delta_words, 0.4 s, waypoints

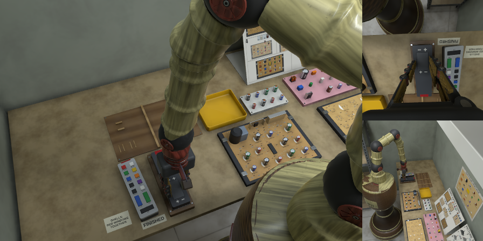R -1 893 422, 0 100 0, -93 0 -38, 39. Base. Camera 957, 1 80 60, 100 -2 0

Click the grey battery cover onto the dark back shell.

R right 1 down 1 near 3 ccw 1 close 24 B500500500
